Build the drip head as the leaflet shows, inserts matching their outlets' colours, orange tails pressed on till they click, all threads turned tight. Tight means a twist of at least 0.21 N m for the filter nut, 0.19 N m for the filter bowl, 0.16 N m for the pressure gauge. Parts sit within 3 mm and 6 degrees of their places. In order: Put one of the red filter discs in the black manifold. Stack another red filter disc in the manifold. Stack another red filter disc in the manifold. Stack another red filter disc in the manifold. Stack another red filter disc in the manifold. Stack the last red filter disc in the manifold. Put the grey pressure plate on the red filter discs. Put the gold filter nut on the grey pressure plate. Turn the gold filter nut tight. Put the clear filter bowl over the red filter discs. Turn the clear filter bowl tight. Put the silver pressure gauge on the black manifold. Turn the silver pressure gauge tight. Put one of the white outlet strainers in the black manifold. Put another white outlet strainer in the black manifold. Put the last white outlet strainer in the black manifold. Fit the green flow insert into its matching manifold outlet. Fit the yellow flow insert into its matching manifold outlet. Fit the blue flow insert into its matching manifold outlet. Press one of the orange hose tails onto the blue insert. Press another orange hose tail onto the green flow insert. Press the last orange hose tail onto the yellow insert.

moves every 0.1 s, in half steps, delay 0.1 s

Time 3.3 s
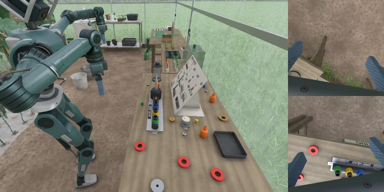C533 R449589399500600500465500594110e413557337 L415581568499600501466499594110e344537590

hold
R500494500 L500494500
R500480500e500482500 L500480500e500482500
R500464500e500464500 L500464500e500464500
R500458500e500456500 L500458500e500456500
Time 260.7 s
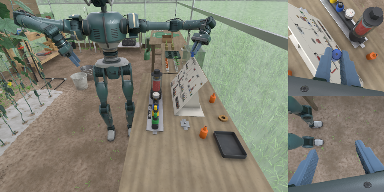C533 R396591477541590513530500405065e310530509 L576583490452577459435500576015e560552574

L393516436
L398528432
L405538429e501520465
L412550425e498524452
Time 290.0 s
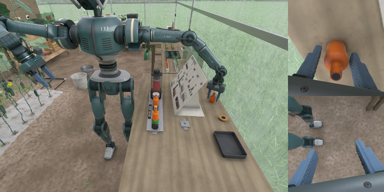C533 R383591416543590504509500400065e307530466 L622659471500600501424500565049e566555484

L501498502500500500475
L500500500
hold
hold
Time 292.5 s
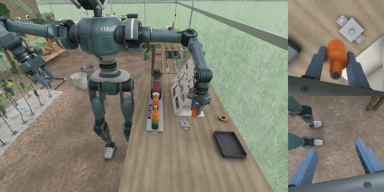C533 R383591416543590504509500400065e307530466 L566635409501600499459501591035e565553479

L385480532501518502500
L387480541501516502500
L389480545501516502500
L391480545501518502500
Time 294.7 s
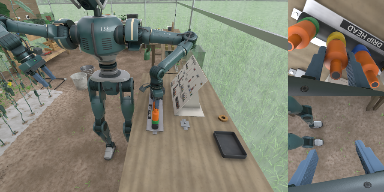C533 R383591416543590504509500400065e307530466 L516640425500600501481499598035e564557476

L500524500
L500522500
L500526500
L500530500500500500500
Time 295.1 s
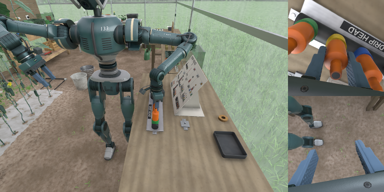C533 R383590416543590504509500400065e307530466 L516642425500600500481500598035e564558475

hold
hold
hold
L500514500
L500504500501500502513
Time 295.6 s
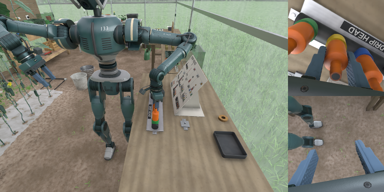C533 R383591416543590504510500400065e307530466 L516642425500600500481500598035e564558475

L500500500
hold
hold
L500496500
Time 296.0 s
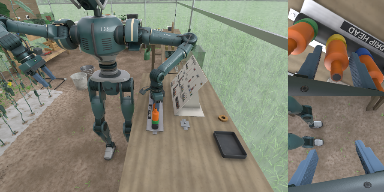C533 R383591416543590504509500400065e307530466 L516642425500600501481499598048e564558475

L500478500
L500456500
L500436500
L503426500
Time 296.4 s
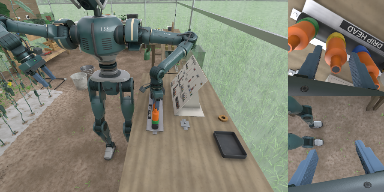C533 R383591416543590504509500400065e307530466 L516636425500600500481499598048e565555477

L521428500
L541434499500500500524
L561436498
L577436498
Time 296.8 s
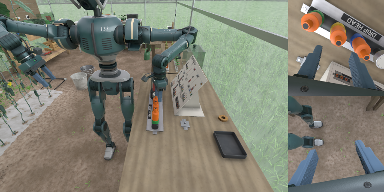C533 R383591416543590504509500400065e307530466 L522620425500600500481500598052e566548486

L584436497
L578440496e498484541
L561454498
L543468498
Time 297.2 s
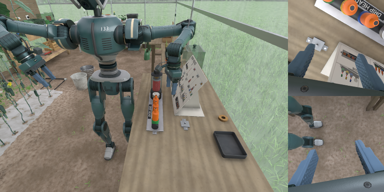C533 R383591416543590504509500400065e307530466 L539607424500600500481500598072e565543495

L523484499
hold
hold
hold
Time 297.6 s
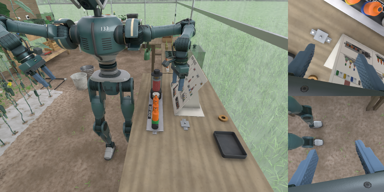C533 R383591416543590504509500400065e307530466 L543604424500600500481500598072e565543496

hold
hold
hold
hold
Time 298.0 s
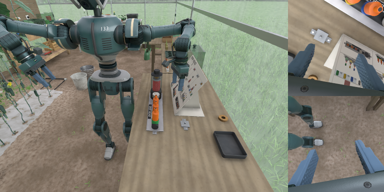C533 R383591416543590504509500400065e307530466 L543604424500600500481500598072e565543496

hold
hold
hold
hold
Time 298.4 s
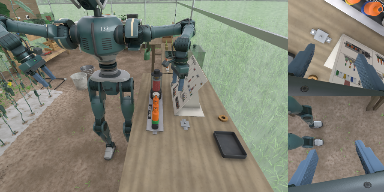C533 R383591416543590504509500400065e307530466 L543604424500600500481500598072e565543496

done
